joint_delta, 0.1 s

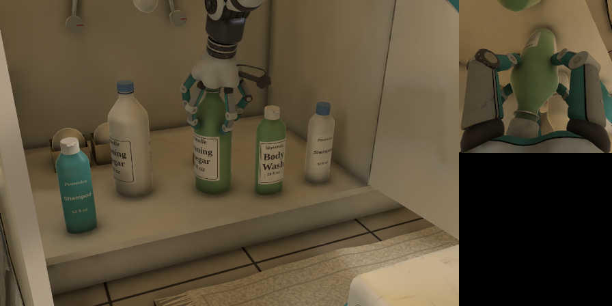R joints -9 46 70 0 48 -72, 778 115 298, 26 4 -97, 14 99 8, 80, tips 0 -52 146, 49 -15 146, 27 38 146, -27 37 146, -47 -16 147. Torso joints 6. Camera -116 456 657, 83 -36 -42, -39 -92 1

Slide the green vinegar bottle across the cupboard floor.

R500501500501500500521t500489501i509496500m507510501r491512500l488497500
